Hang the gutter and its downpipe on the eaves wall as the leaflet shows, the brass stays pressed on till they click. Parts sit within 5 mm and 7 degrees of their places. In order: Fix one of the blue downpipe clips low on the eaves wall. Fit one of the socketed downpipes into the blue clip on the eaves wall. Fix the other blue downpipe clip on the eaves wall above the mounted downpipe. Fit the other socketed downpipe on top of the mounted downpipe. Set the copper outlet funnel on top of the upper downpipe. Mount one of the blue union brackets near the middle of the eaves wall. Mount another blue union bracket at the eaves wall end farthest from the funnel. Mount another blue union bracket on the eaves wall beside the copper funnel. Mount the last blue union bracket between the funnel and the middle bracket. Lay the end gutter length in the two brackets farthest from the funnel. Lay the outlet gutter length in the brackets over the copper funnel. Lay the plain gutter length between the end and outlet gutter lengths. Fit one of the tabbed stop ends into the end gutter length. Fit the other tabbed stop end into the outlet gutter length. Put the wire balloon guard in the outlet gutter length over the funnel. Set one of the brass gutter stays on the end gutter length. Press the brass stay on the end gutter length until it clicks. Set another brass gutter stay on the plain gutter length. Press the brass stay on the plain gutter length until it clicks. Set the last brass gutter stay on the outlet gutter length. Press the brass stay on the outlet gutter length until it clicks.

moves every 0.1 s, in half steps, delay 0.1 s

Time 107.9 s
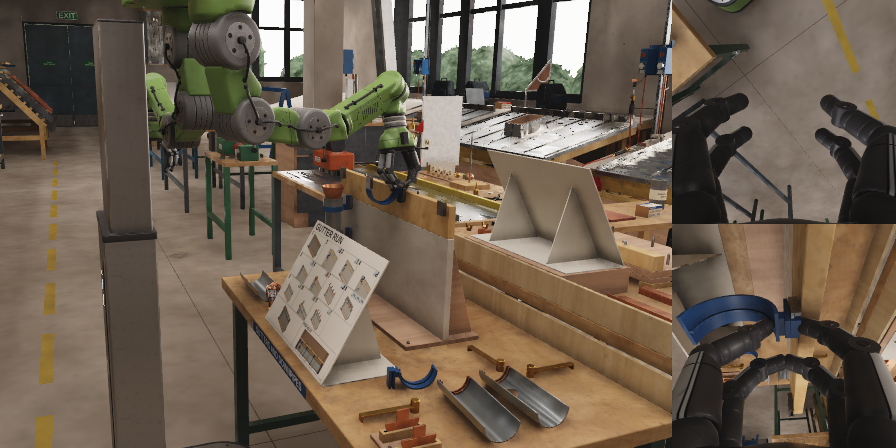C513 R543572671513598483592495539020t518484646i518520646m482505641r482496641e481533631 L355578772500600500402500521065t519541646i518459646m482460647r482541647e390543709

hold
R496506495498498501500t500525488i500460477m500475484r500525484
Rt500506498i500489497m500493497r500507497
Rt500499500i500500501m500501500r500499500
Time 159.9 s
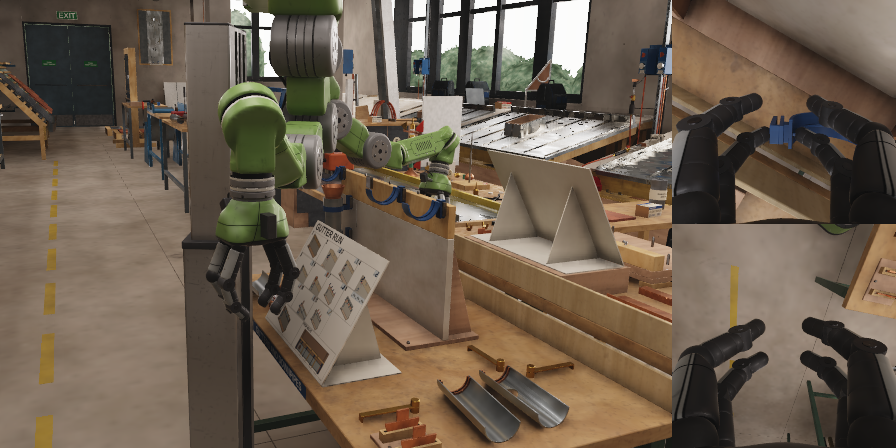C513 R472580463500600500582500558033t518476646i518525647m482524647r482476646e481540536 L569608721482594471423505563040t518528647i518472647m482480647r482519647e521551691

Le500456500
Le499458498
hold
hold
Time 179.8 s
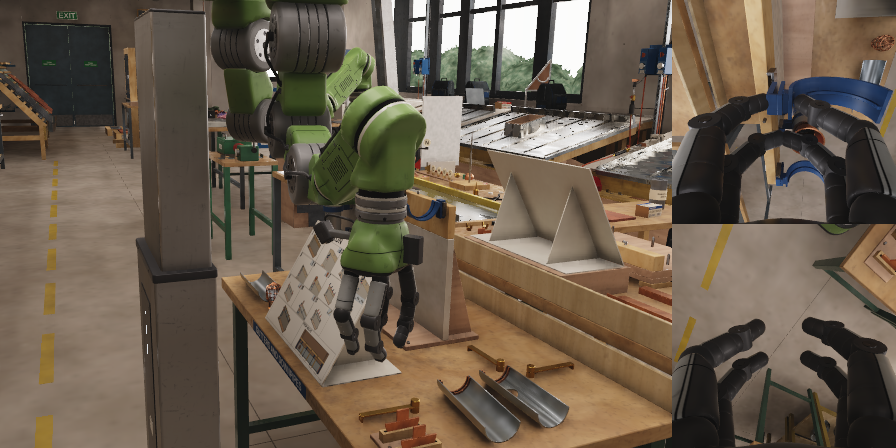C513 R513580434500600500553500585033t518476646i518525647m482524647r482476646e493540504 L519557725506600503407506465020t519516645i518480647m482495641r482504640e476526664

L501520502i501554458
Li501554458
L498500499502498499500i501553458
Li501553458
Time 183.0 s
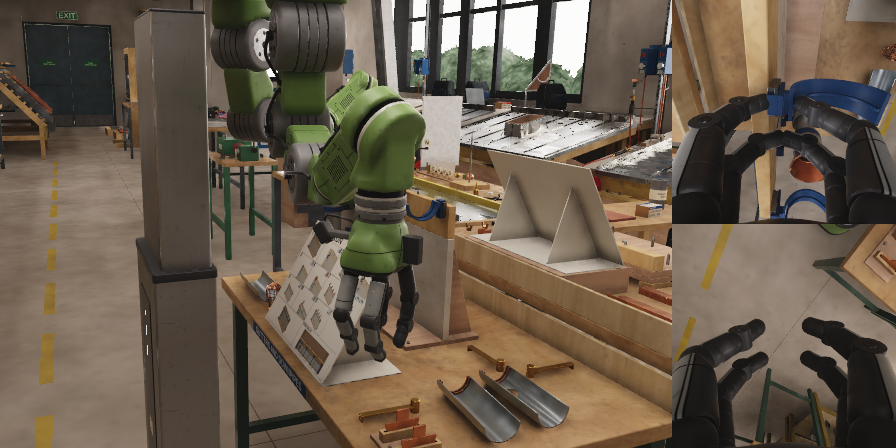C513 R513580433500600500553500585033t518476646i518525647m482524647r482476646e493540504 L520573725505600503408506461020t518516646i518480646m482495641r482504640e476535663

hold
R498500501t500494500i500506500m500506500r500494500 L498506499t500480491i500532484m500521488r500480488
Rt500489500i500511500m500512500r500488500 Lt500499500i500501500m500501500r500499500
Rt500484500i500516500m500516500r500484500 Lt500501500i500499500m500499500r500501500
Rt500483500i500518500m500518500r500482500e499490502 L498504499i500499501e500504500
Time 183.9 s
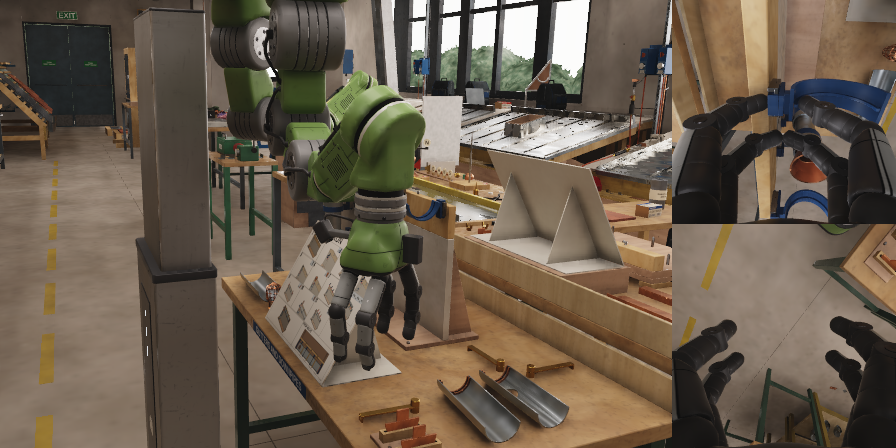C513 R513580434500600500553500585089t518447647i518552647m482553647r482448647e493539505 L520573725505600502408506461026t518521646i518478646m482491641r482507641e476535663

R508510521500508500500 L498476499t501504501i500493501m500488504r500514505
R519526542500516500500 L496458499t501500500i500497500m500492502r500509503
R529538562500522500500 L485454498500502500500i500501500m500495501r500505502
R537544577502526499500 L467460495500504500500t500499500i500503500m500497501r500503501
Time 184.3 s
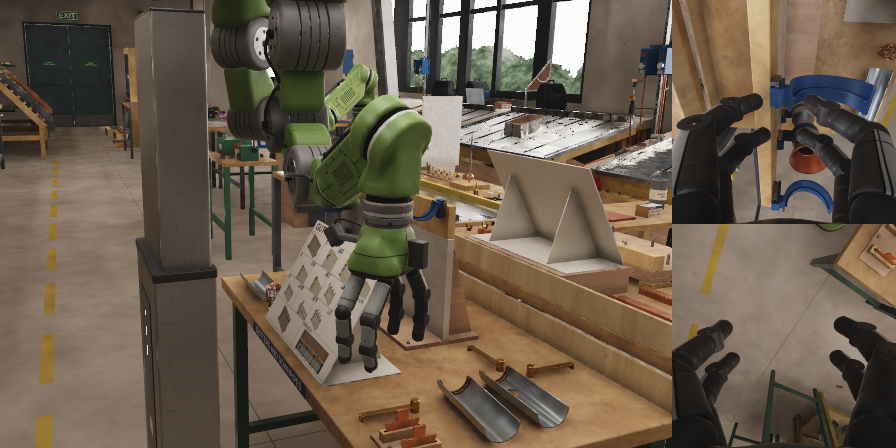C513 R516583440500600499561501580094t518445647i518554647m482555647r482445647e493542509 L520568725505600503408506461036t519525646i518472647m482478646r482522646e477533663

R541546582501526498500 L441474490499508502500
R541546584501524498500 L416488485499510502500
R541546584502520499500 L401502483501512502500
R541548584502518499500 L396510481501512502500
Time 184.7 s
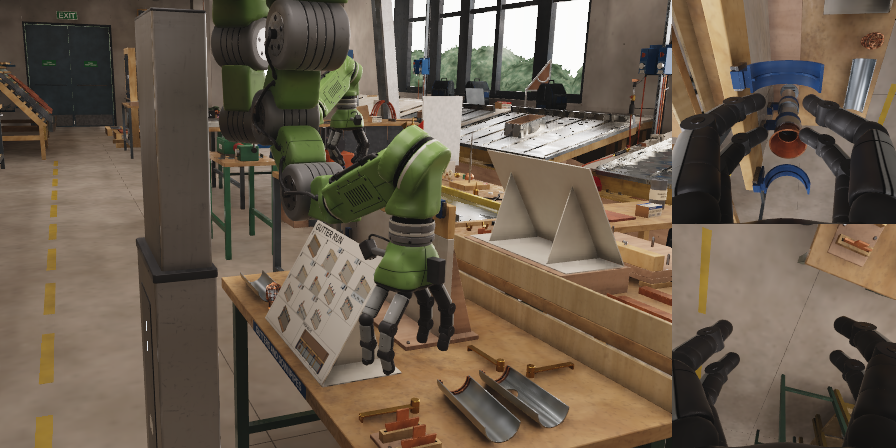C513 R526593458500600499574501567094t518445647i518554647m482555647r482445647e490551522 L506563723505600503406505466033t519524646i518475647m482476647r482524647e470529660

R541548584502516499500 L394512481499512502500
R544548585502516499500 L394512481499514502500e453494462
R544548585501514498500e486516515 L394514481499514502500e458502462
R543548583501514498500e485504513 L394514481499512502500e464514469
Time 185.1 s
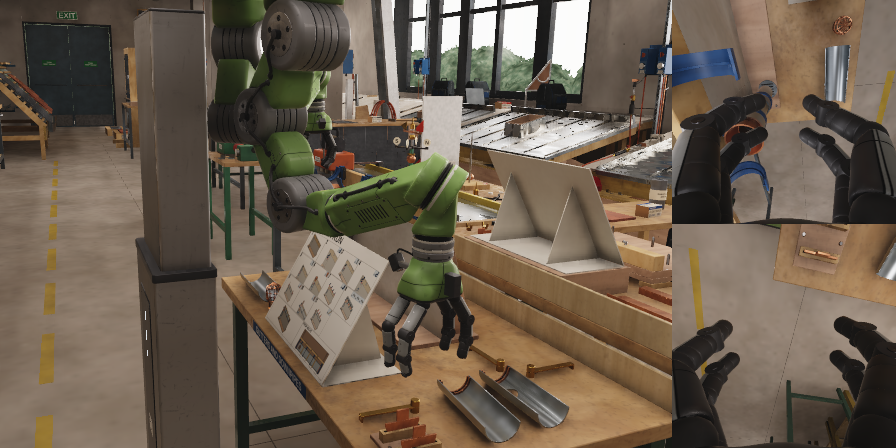C513 R536604477499600499582501557094t518445647i518554647m482555647r482445647e485558530 L483566720504600502403505476033t519524646i518475647m482476647r482524647e459530651

R543546583501512498500e486498508 L394512481499512502500e467514472
R542548586501512498500e487496504 L394514479499514504500e471514473
R541548584501512498500e490498501 L394514479499514504500e474512474
R544548585501512498500e493502498 L394512479499514502500e475510478
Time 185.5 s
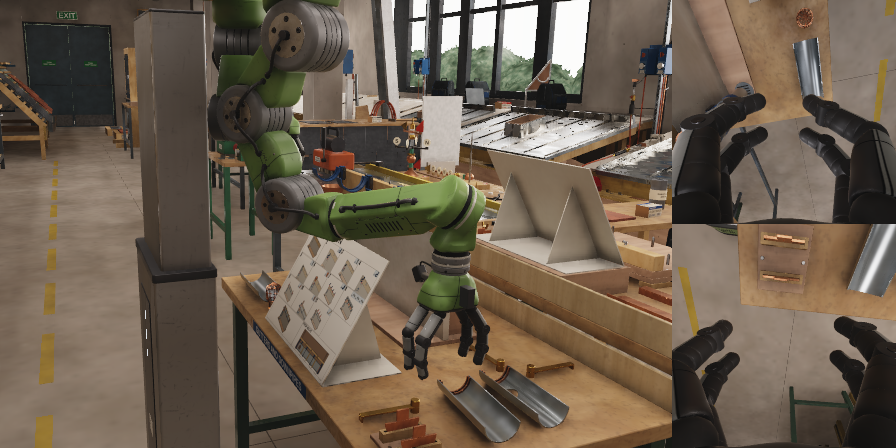C513 R546615496499600500587501549094t518445647i518554647m482555647r482445647e480558533 L460569716503600502401503486033t519524646i518475647m482476647r482524647e451534644

R546546584501512498500e498504494 L396512479499516502500e476508482
R546546584501512498500e504502493 L396512479499516502500e478508488
R545548583501512498500 L396512481499516504500
R546548584501512498500 L394514481499518504500
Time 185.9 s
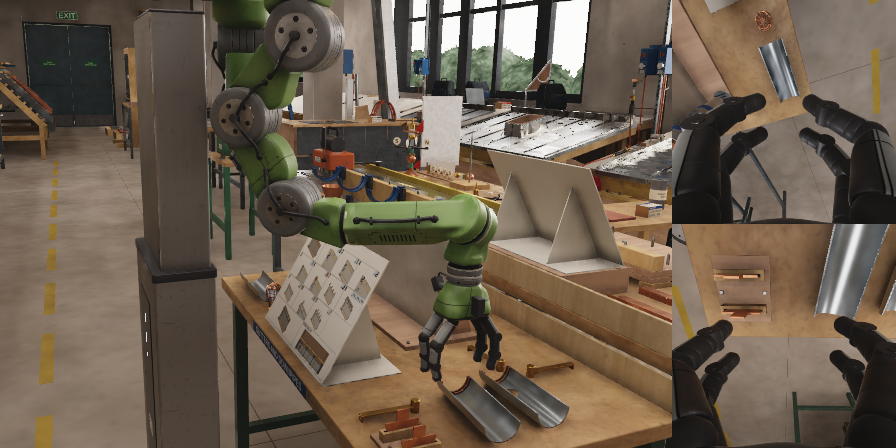C513 R556625514500600499591501541094t518445647i518554647m482555647r482445647e480559530 L437571712503600501400503497033t519524646i518475647m482476647r482524647e446536640

R546546584502512499500 L396514479499518502500
R545546583502512499500e527508498 L396512479499518502500e476506503
R540544574501510498500 L399512482499518504500
R535544561502508499500 L405512482499518504500
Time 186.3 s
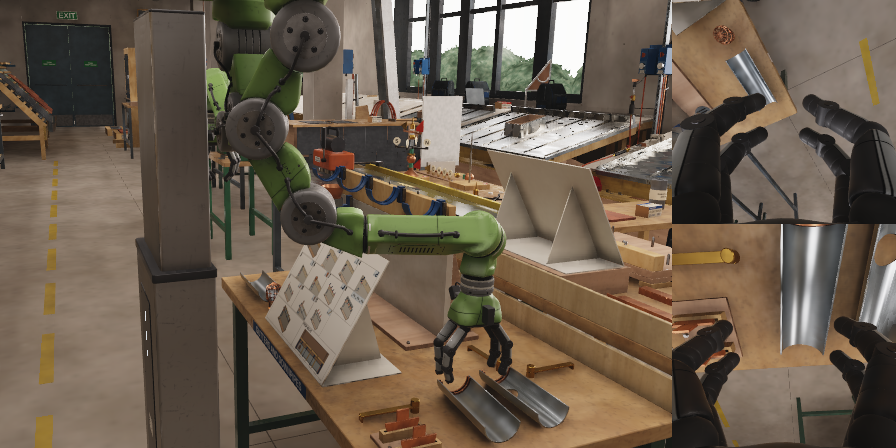C513 R565636533500600499595501532094t518445647i518554647m482555647r482445647e488562529 L414574708501600500401501511033t519524646i518475647m482476647r482524647e441536640

R523542537 L425508485499516502500
R511538516503502497500 L447506489499510502500
R504524501 L471502494501504502500
R501508498
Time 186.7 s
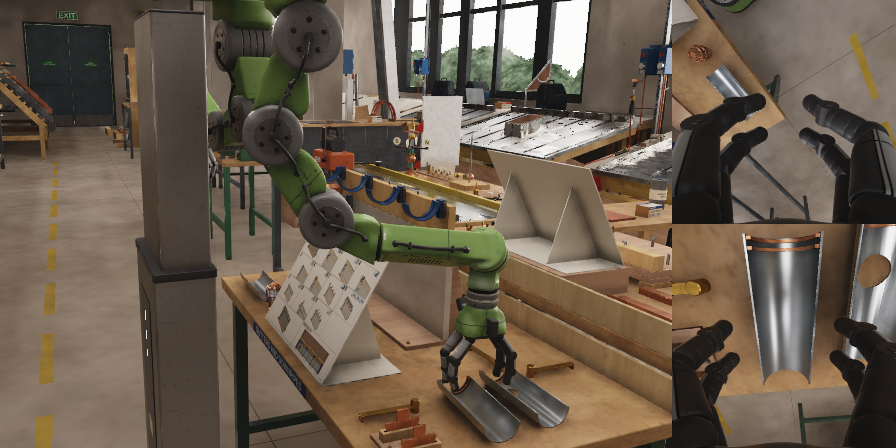C513 R569644540500600500596500529094t518445647i518554647m482555647r482445647e495564530 L399576706500600499402500521033t519524646i518475647m482476647r482524647e436536642

hold
R499498498500500500500
hold
hold
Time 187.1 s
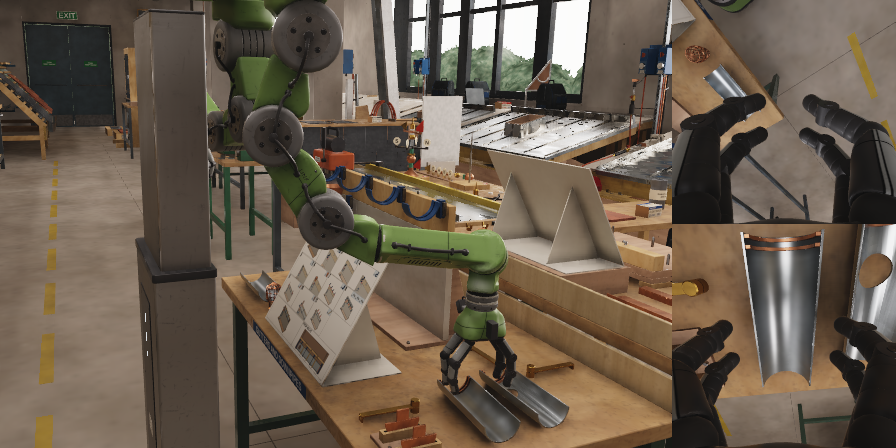C513 R569645540501600500596500529094t518445647i518554647m482555647r482445647e495564530 L399576706500600500402500521033t519524646i518475647m482476647r482524647e435536642

hold
R501524498
R503546495
R503550495
R501542498
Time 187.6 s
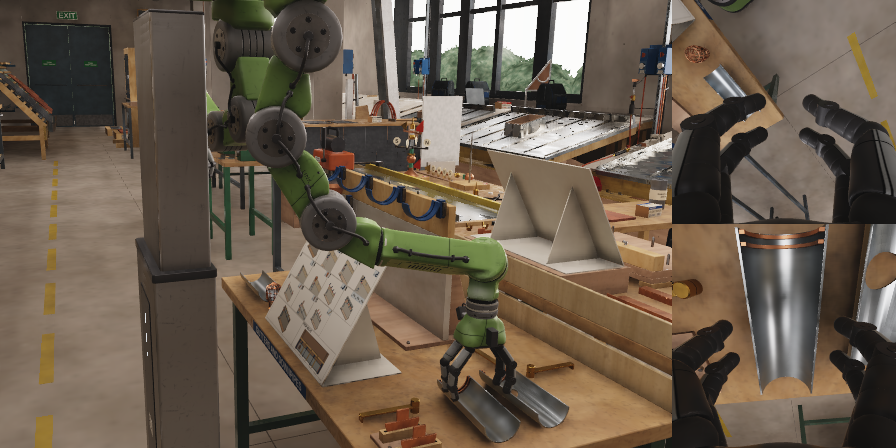C513 R570650540500600500596500529094t518445647i518554647m482555647r482445647e497565530 L399576706500600500402500521033t519524646i518475647m482476647r482524647e435536642

R499524498
hold
hold
hold
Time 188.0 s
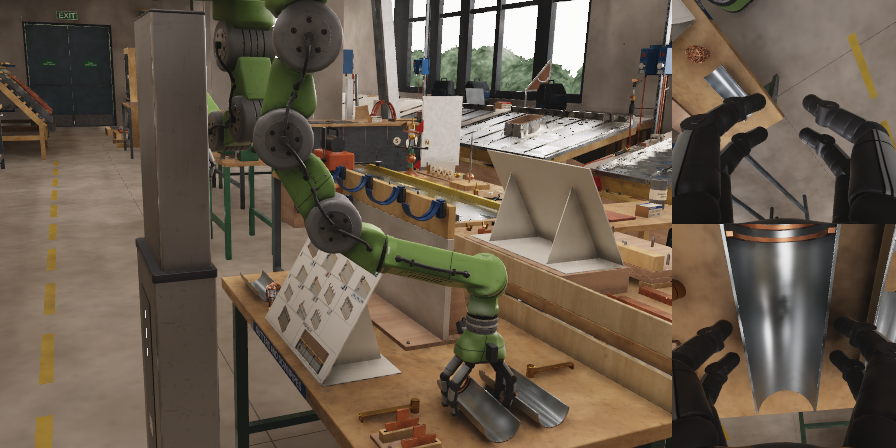C513 R570656539500600500596500529094t518445647i518554647m482555647r482445647e498566530 L399576706500600500402500521033t519524646i518475647m482476647r482524647e435536642

Rt500509500i500496500m500495500r500505500
Rt500515500i500490500m500490500r500510500
Ri500489500m500489500r500511500
Rt500506500i500490500m500490500r500510500
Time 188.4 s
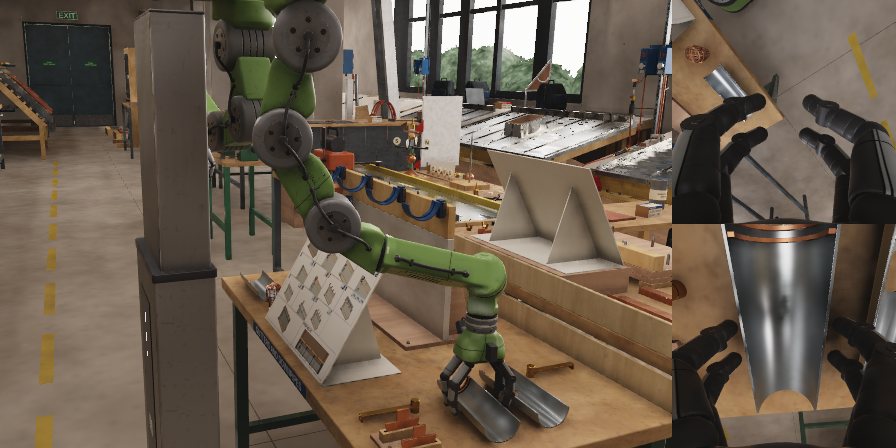C513 R570655539501600500596500529082t518453647i518551647m482551647r482449647e498566530 L399576706500600500402500521033t519524646i518475647m482476647r482524647e435536642

Rt500490500i500496500m500496500r500505500
Rt500491500i500500499m500499500r500501500
Rt500510499i500477496m500477496r500523496
Rt500533494i500454486m500454486r500545486
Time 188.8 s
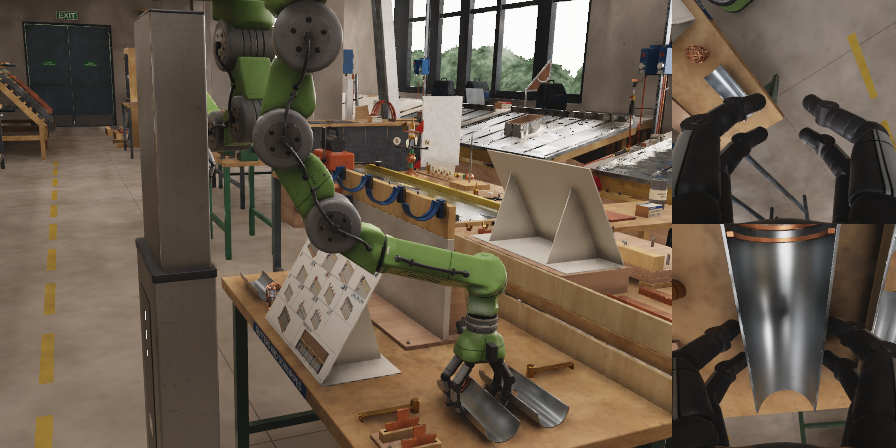C513 R570655539501600500596500529078t518451647i518544647m482544647r482457647e498566530 L399576706500600500402500521033t519524646i518475647m482476647r482524647e435536642

Rt500543488i500442474m500442474r500559473
Rt500535490i500448478m500447478r500555477
R500490500t500527494i500457485m500456485r500546485
R500472500t500519497i500466491m500465491r500536491
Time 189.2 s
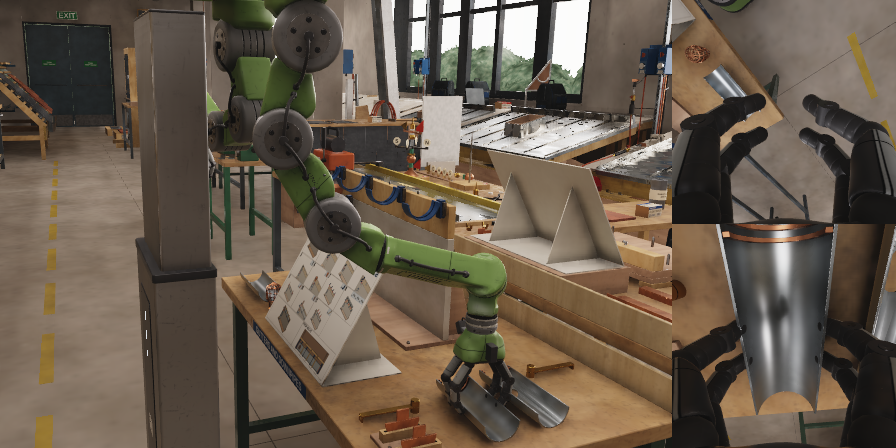C513 R570656539500600500596500529065t518458646i518539646m482540646r482459646e498566530 L399576706500600500402500521033t519524646i518475647m482476647r482524647e435536642

R499462498t500511499i500476495m500475495r500526495
R499460498501500502500t500504500i500486498m500485498r500517498
R499470498t500503501i500489499m500489499r500514499
R499486498m500488499
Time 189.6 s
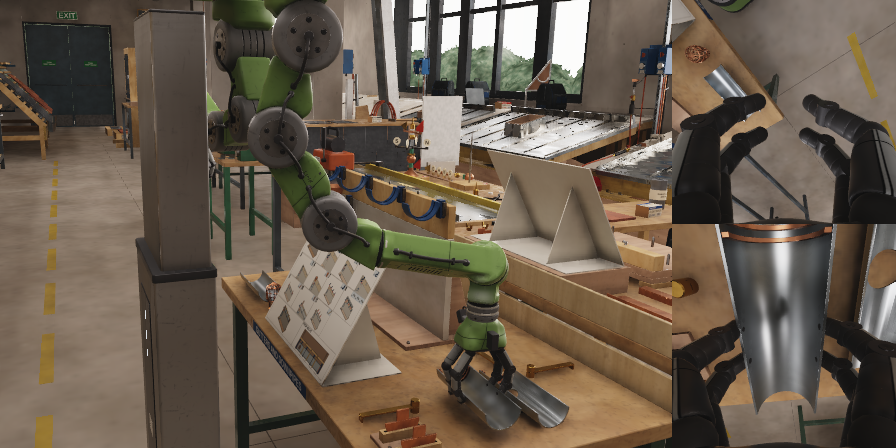C513 R570649539500600500596500529067t518456646i518539646m482540646r482457646e496565530 L399576706500600500402500521033t519524646i518475647m482476647r482524647e435536642

Rt500510500i500481497m500481497r500523497
Rt500519497i500470493m500470493r500535492
Rt500523496i500465490m500465490r500539490
Rt500520497i500467491m500466491r500537491
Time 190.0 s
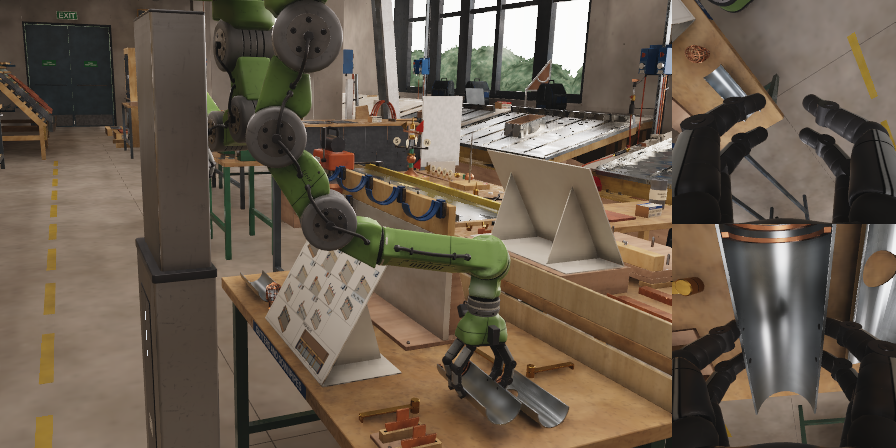C513 R570647539500600500596500529067t518457647i518539646m482540646r482458646e496564530 L399576706500600500402500521033t519524646i518475647m482476647r482524647e435536642

R500496500500498500500t500514499i500474495m500474495r500529495
R498478509500492500500t500510499i500479496m500479496r500523496
R497456520500482500500t500507500i500483498m500482498r500520498
R495438541501466502500i500484498m500483498r500519498
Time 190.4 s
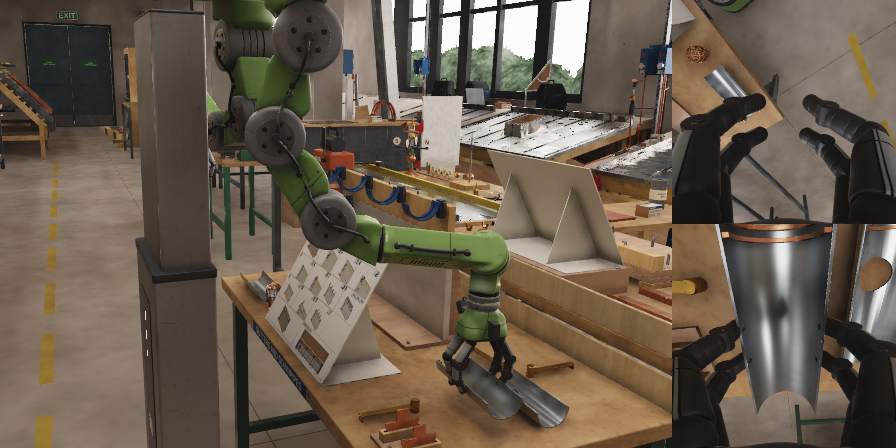C513 R570644541500600500594500533067t518457647i518539646m482540646r482458646e496564530 L399576706500600500402500521033t519524646i518475647m482476647r482524647e435536642

R495426562501450502500i500483497m500482497r500521497
R496422570501440502500t500513499i500477496m500477496r500527496
R496420572503438503500t500516498i500474494m500473494r500531494
R499418573503438503500i500473494
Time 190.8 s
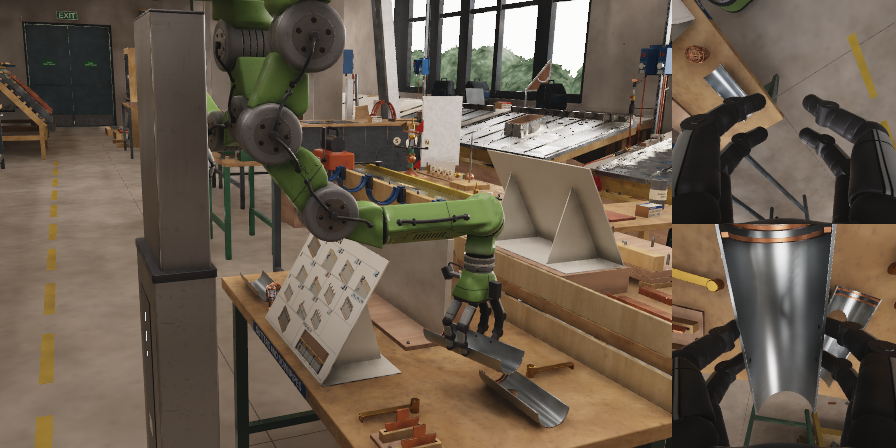C513 R569628554499600500575501566067t518456647i518539646m482540646r482458646e496561532 L399576706500600500402500521033t519524646i518475647m482476647r482524647e435536642

R501418573502438501500t500514499i500474495m500474495r500529495
R504416570502436501500t500512499i500477496m500477496r500526496
R505416567503438503500t500510499i500479496m500479496r500524496
R509412566503438503500i500481497m500480497r500523497
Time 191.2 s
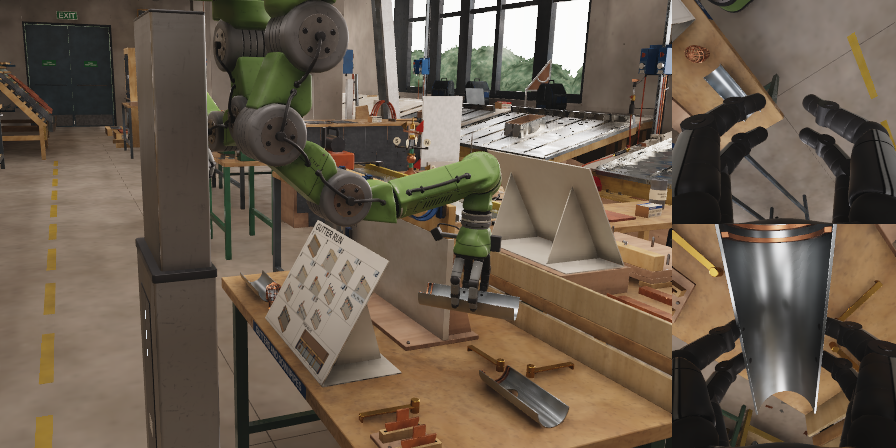C513 R570610570498600500536500593067t518457647i518539646m482540646r482458646e501555536 L399576706500600500402500521033t519524646i518475647m482476647r482524647e435536642

R511412566504438501500r500522497
R511414566504438501500r500523497
R511416566504436501500i500480496m500479496r500524496
R511416566504436499500
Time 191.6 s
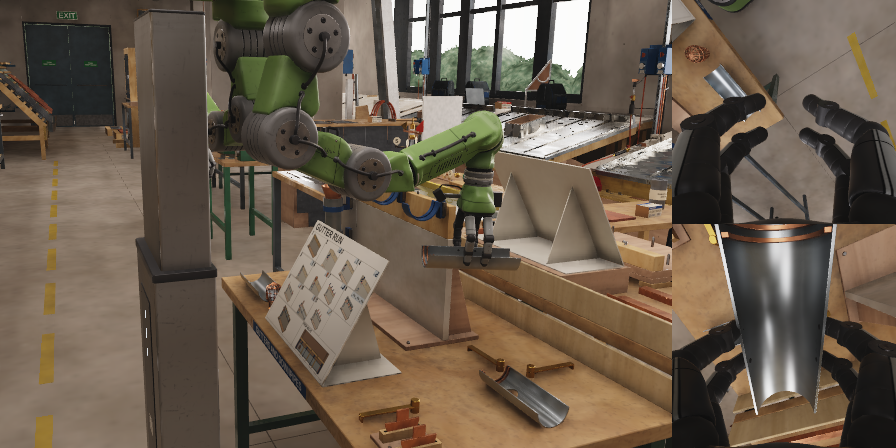C513 R572591585496600501489498599067t518456647i518539646m482540646r482458647e509545543 L399576706500600500402500521033t519524646i518475647m482476647r482524647e435536642

R508418569504438499500
R505420574504438499500
R504424576504438499500
R497428576504436499500
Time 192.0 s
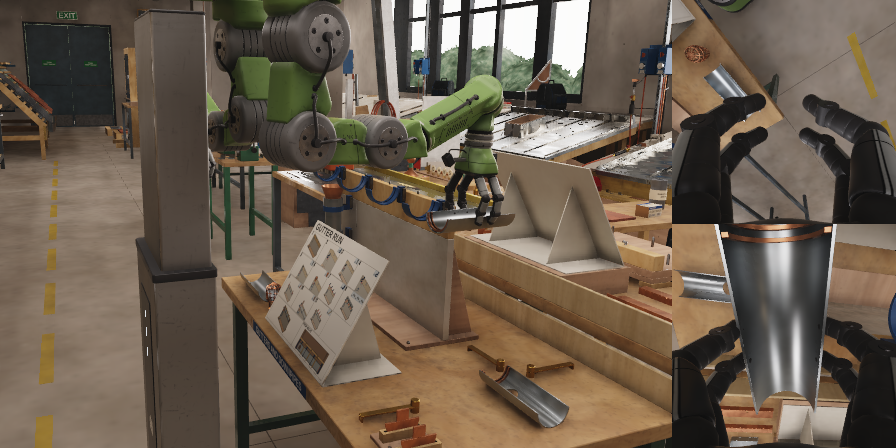C513 R574574601496600502444497583067t518456647i518539646m482540646r482458646e517532553 L399576706500600500402500521033t519524646i518475647m482476647r482524647e435536642

R488436579503436497500
R473446579505436496500
R458458577503434497500
R440470574501434496500
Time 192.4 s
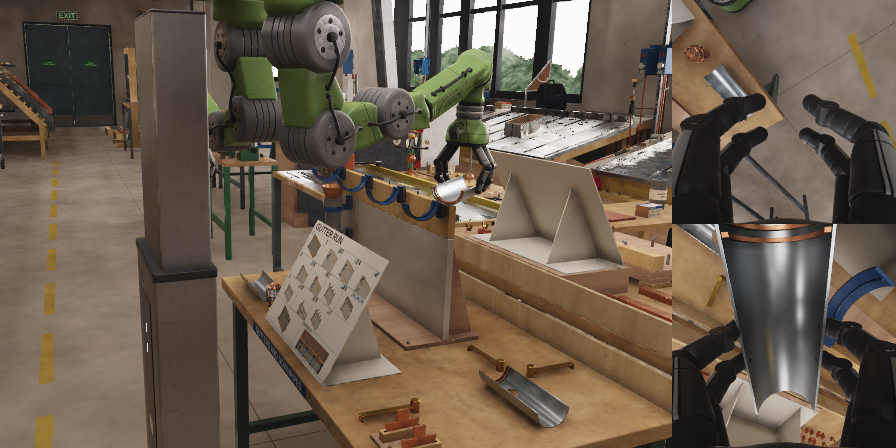C513 R571561620497600502411496546067t518456647i518539646m482540646r482458646e521520563 L399576706500600500402500521033t519524646i518475647m482476647r482524647e435536642

R427482572501434496500e470470534 Le500502500
R418492568501438498500e468488532
R414498563501440498500
R417504558501444498500
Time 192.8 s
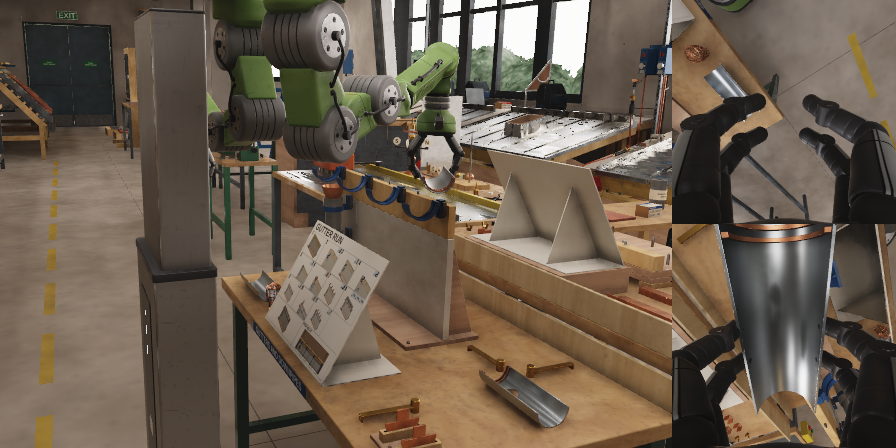C513 R555558636499600501400499498067t518456647i518539646m482540646r482458646e516514572 L399576706500600500402500521033t519524646i518475647m482476647r482524647e435537642

R424508552499450498500
R442522536499462498500
R463536521500476500500
R483544507
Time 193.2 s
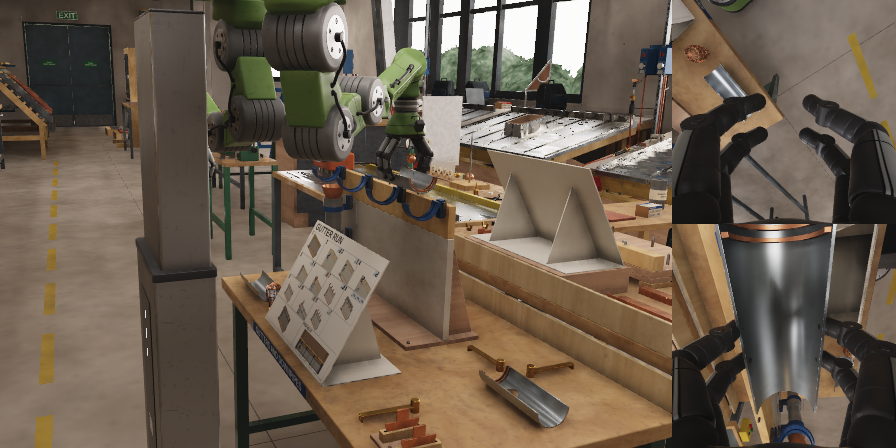C513 R541562647501600500406501465067t518456647i518539646m482540646r482458646e509515578 L399576706500600500402500521033t519524646i518475647m482476647r482524647e435537642

R496542499502498501500
R499526496
hold
hold
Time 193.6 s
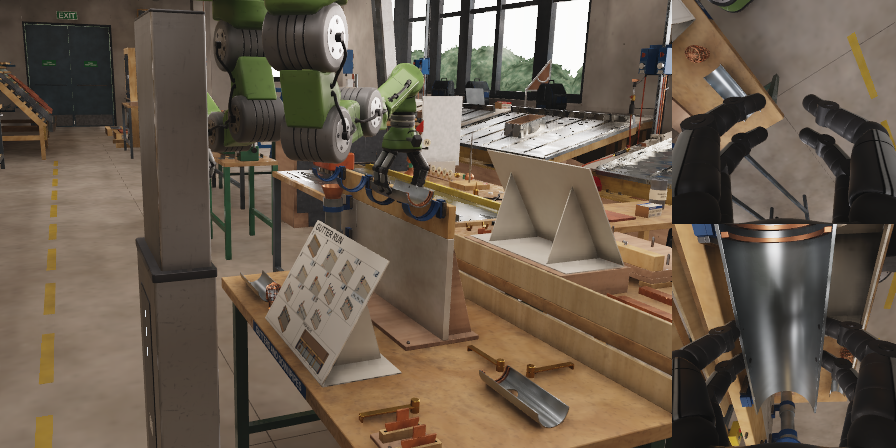C513 R539570648500600500407500463067t518456647i518539646m482540646r482458646e508520578 L399576706500600500402500521033t519524646i518475647m482476647r482524647e435537642

hold
hold
hold
hold
R501496496499500498500
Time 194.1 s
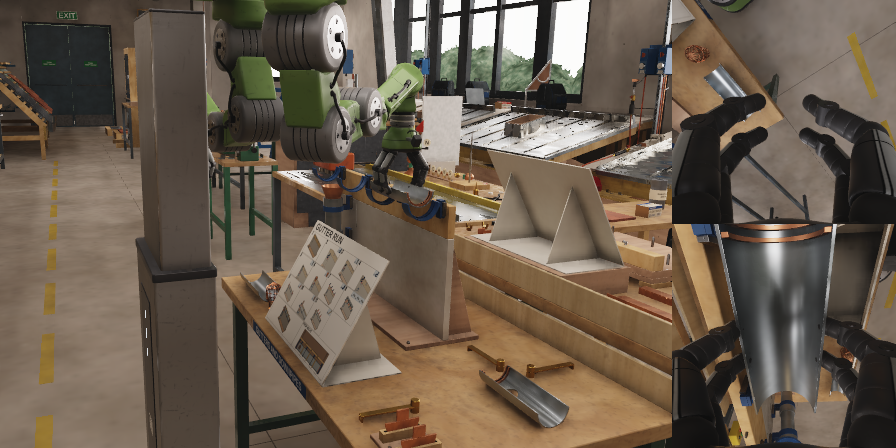C513 R539570648500600500407500463067t518456647i518539646m482540646r482458646e508520578 L399576706500600500402500521033t519524646i518475647m482476647r482524647e435537642

hold
hold
hold
R499500498
R499506498501500502500
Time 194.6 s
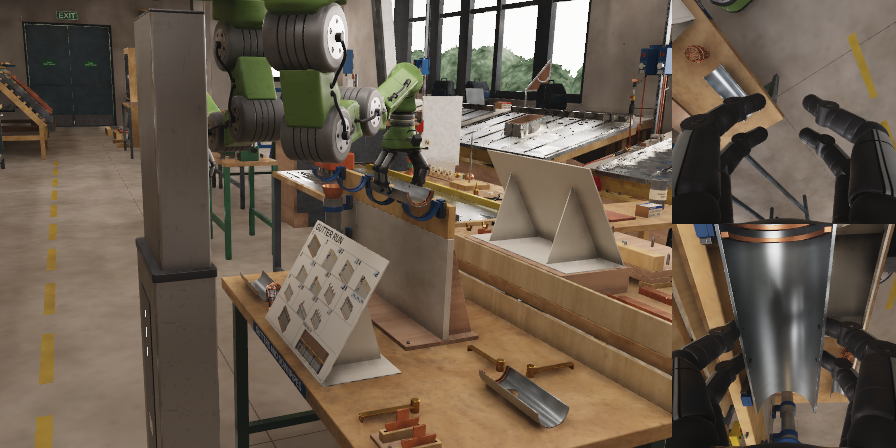C513 R540569648501600500407501463067t518456647i518539646m482540646r482458646e508520578 L399576706500600500402500521033t519524646i518475647m482476647r482524647e435537642

R499508498
R499508498
R499510498
R497510497
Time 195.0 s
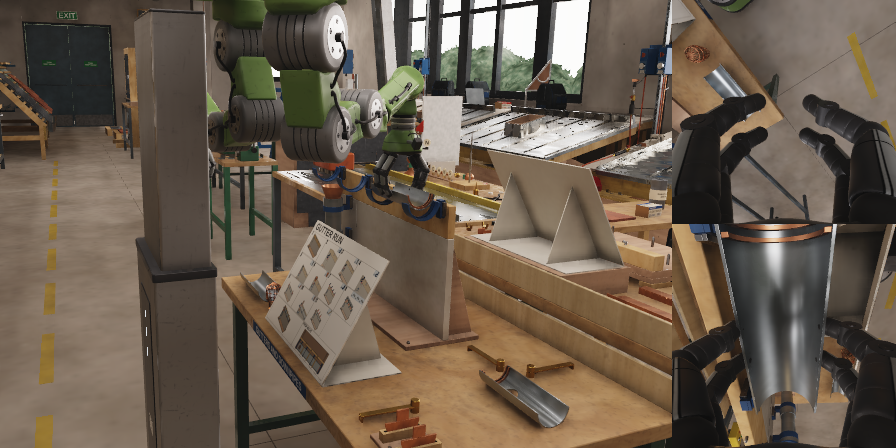C513 R540572648500600500407500463067t518456647i518539646m482540646r482458646e508521578 L399576706500600500402500521033t519524646i518475647m482476647r482524647e435537642

R497510497
R499508496
R499508496
R499510498
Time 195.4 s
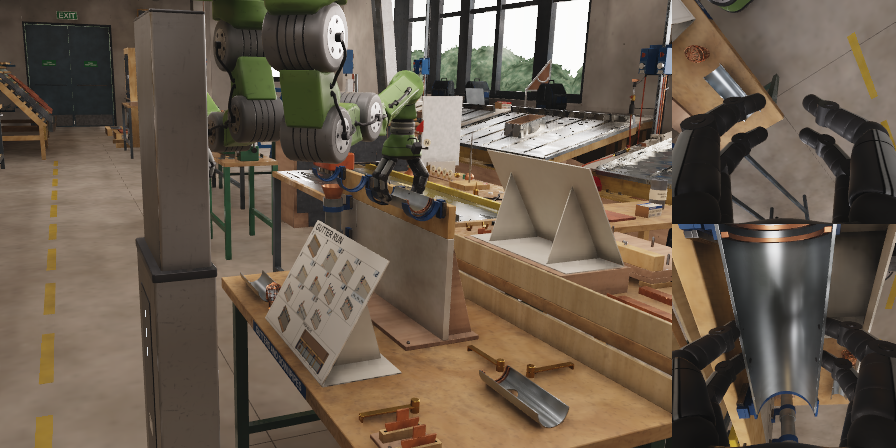C513 R540574648500600500407500463067t518456647i518539646m482540646r482458646e508523578 L399576706500600500402500521033t519524646i518475647m482476647r482524647e435537642

R499508498
R499504496
hold
hold
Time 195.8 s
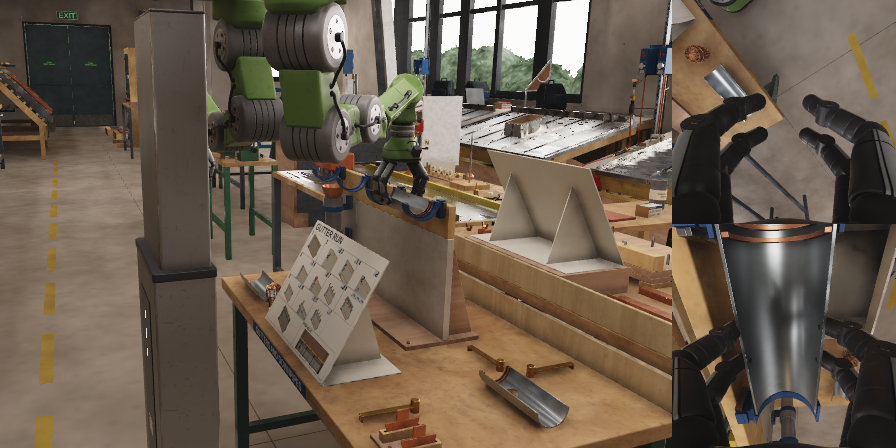C513 R540576648500600500407500463067t518457647i518539646m482540646r482458646e508524578 L399576706500600500402500521033t519524646i518475647m482476647r482524647e435537642

R499502498t500506500i500489499m500488499r500513499
Rt500501500i500499500m500499500r500501500
Rt500499500i500501500m500501500r500499500
Rt500498500i500501500m500501500r500499500
R499498498t500498500i500501500m500501500r500498500
R499492496t500497500i500502500m500502500r500497500
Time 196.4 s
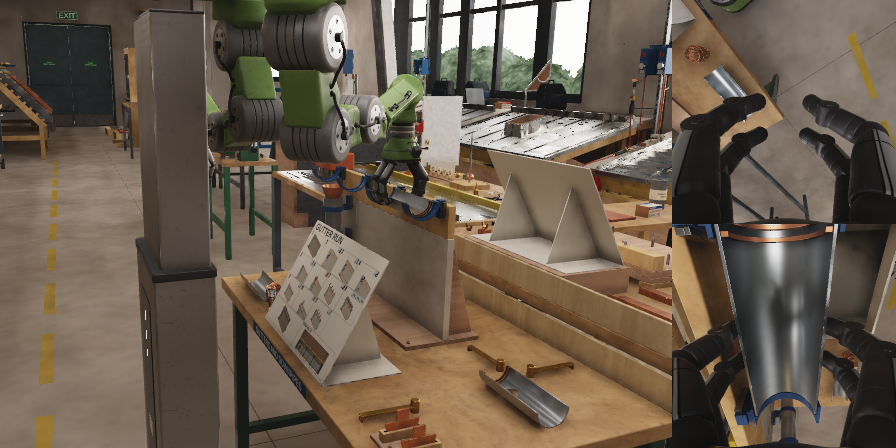C513 R540576648500600500407500463071t518455647i518542646m482542646r482456646e508524578 L399576706500600500402500521033t519524646i518475647m482476647r482524647e435537642

R499472496t500493500i500510500m500510500r500493500
R501452496t500490500i500513500m500513500r500490500
R507444489t500493500m500510500
R519452480498502501500
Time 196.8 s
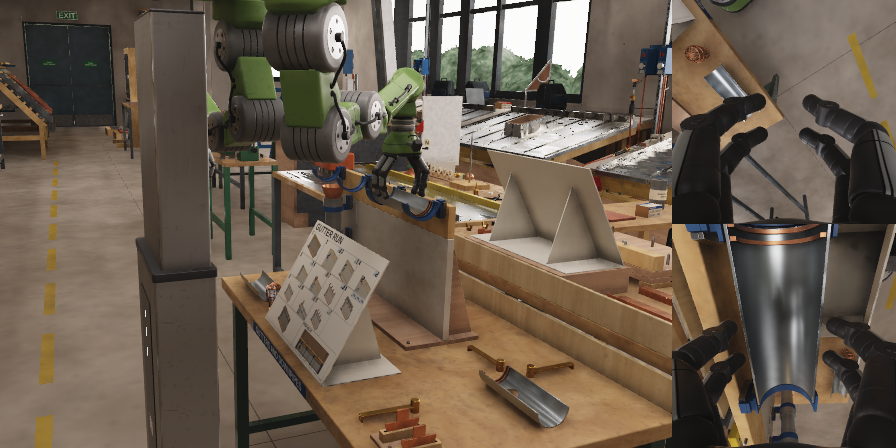C513 R540571648500600500407500463086t518448647i518550647m482550647r482450647e509521578 L399576706500600500402500521033t519524646i518475647m482476647r482524647e435537642

R537472464497504503500
R556492448497506503500
R568506434
R574512424498502501500
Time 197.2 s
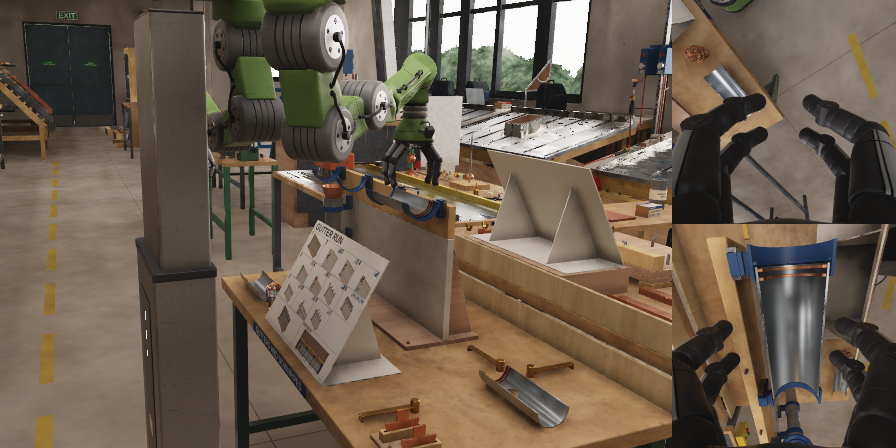C513 R548564641499600499406498465094t518445647i518555646m482555647r482445647e512517575 L399576706500600500402500521033t519524646i518475647m482476647r482524647e435537642

R570514419
R566518418
R563526417500498500500
R557534417
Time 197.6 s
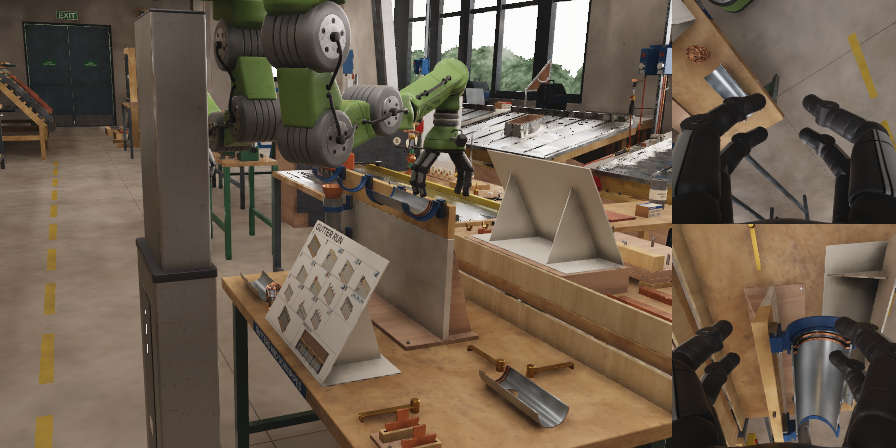C513 R563568624498600498406498466095t518445647i518555646m482555647r482445647e516519566 L399576706500600500402500521033t519524646i518475647m482476647r482524647e435537642

R552540414499498498500
R550546414499498498500
R546552416501498498500
R541560419
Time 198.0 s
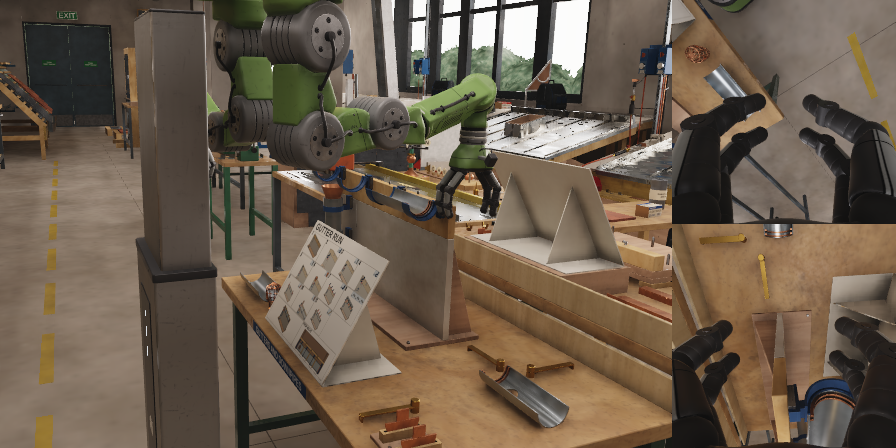C513 R575576605498600499407498464095t518445647i518555646m482555647r482445647e518525556 L399576706500600500402500521033t519524646i518475647m482476647r482524647e435537642

R536566423
R532570426500498500500
R528576427
R527578429
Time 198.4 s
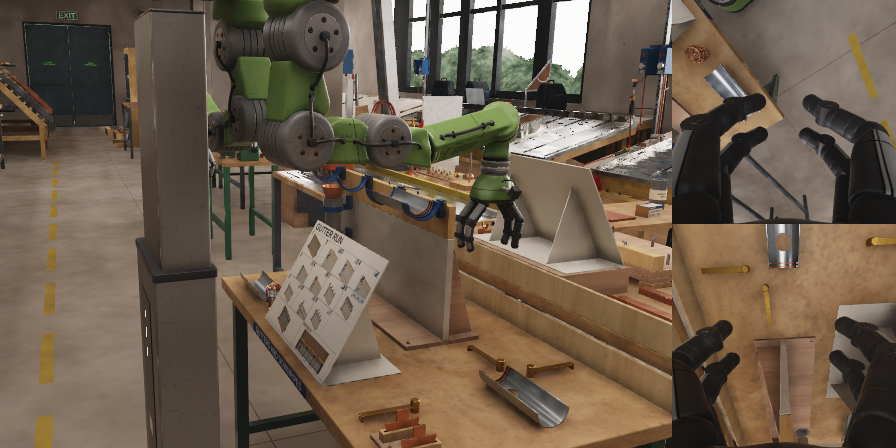C513 R583591588498600500407498463095t518445647i518555646m482555647r482445646e519532549 L399576706500600500402500521033t519524646i518475647m482476647r482524647e435537642

R524582432
R523582435
R519584436501500496500
R519586436
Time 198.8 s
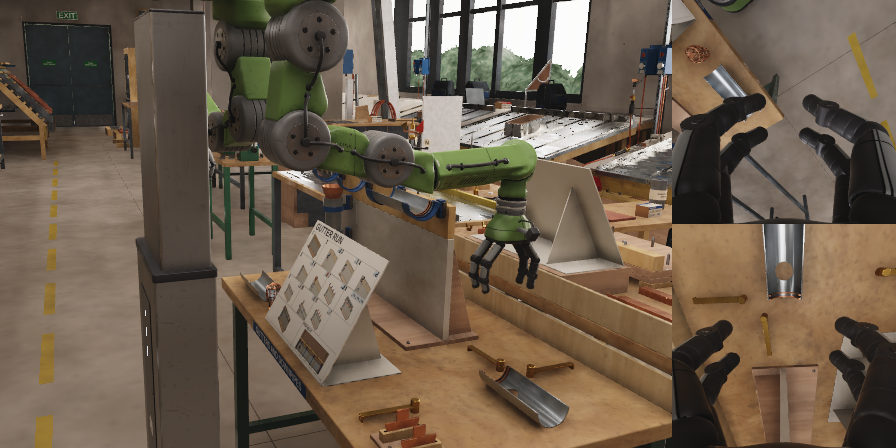C513 R589609574498600500407498463095t518445647i518555646m482555647r482445646e520540543 L399576706500600500402500521033t519524646i518475647m482476647r482524647e435537642

R519584438
R520584440
R517584443
R516582447
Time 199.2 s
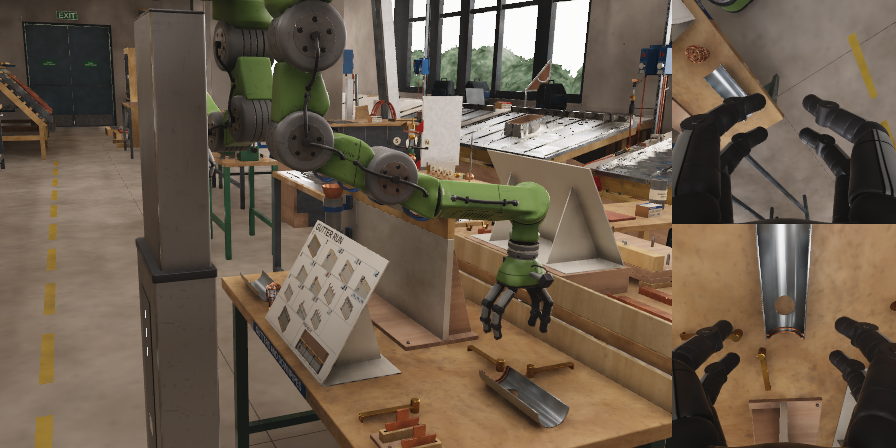C513 R593628560499600500407499463095t518445647i518555646m482555647r482445646e522547539 L399576706500600500402500521033t519524646i518475647m482476647r482524647e435537642

R511566466499502498500
R502548487
R499526496
hold
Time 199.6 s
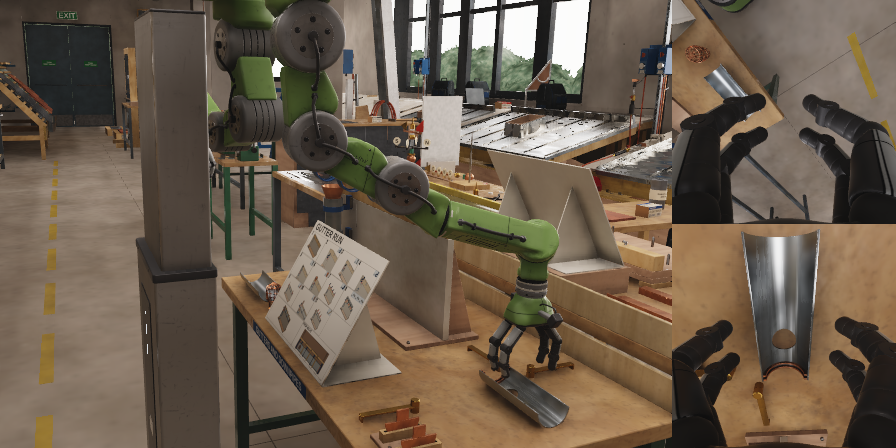C513 R596643553499600500407499464095t518445647i518555646m482555647r482445646e527550538 L399576706500600500402500521033t519524646i518475647m482476647r482524647e435537642

hold
hold
R499500498
hold
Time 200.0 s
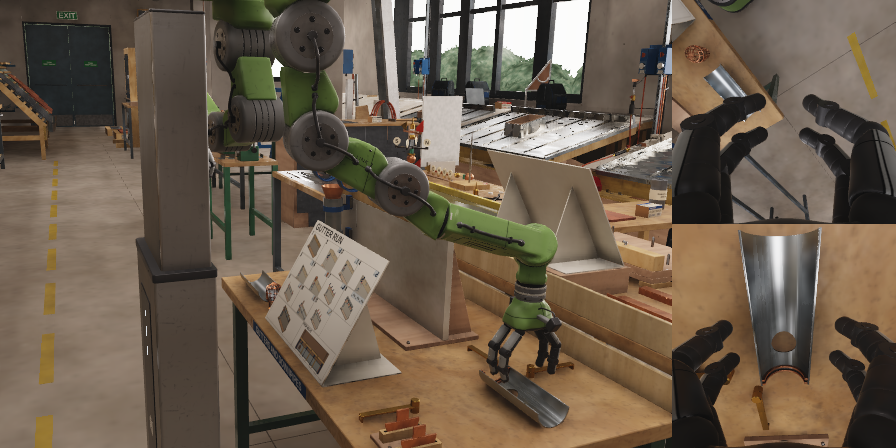C513 R595644553499600500407499464095t518445647i518555646m482555647r482445646e527551538 L399576706500600500402500521033t519524646i518475647m482476647r482524647e435537642

R500512500
R502534499
R502548499
R499546498
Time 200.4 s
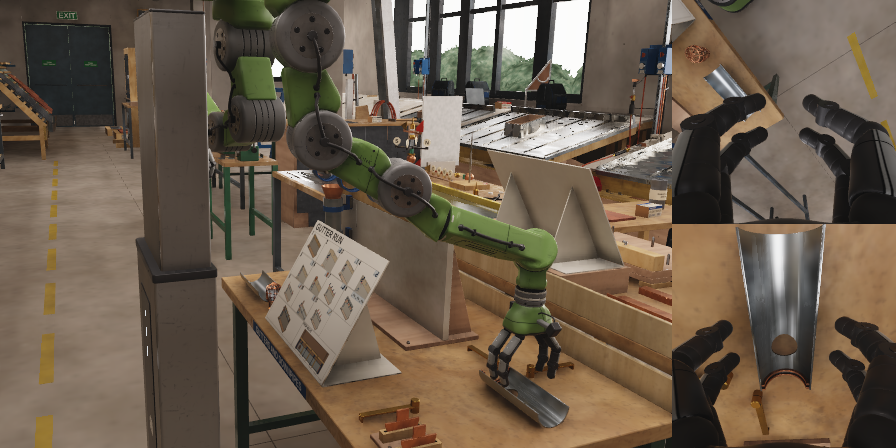C513 R596648553499600500407499464095t518445647i518555646m482555647r482445646e529551538 L399576706500600500402500521033t519524646i518475647m482476647r482524647e435537642

R498532499
R498514499
hold
hold
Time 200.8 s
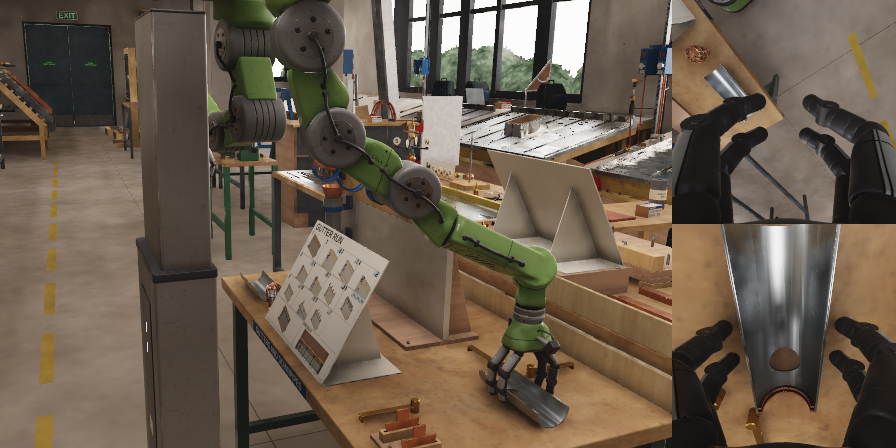C513 R596656553499600500407499464095t518445647i518555646m482555647r482445646e532552539 L399576706500600500402500521033t519524646i518475647m482476647r482524647e435537642

hold
hold
hold
R502500499
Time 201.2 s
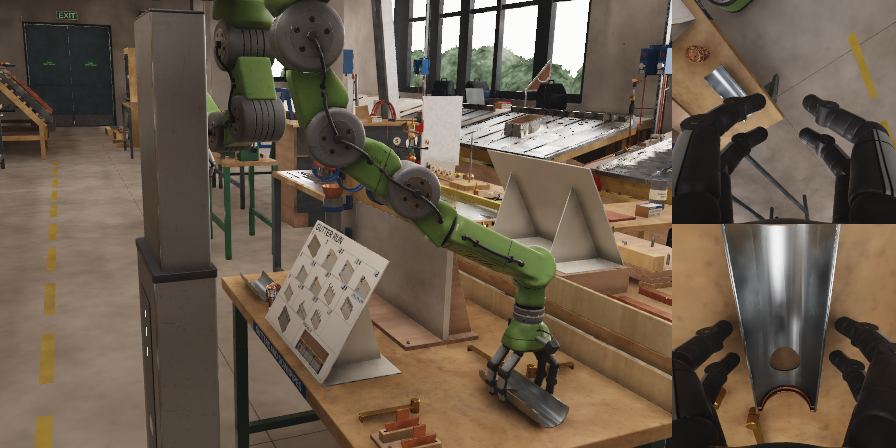C513 R596656553500600500407499464095t518445647i518555646m482555647r482445646e532552539 L399576706500600500402500521033t519524646i518475647m482476647r482524647e435537642

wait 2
R498500499
hold
Rt501504500i500496500m500497500r500503500
Rt501510500i500491500m500492500r500509500
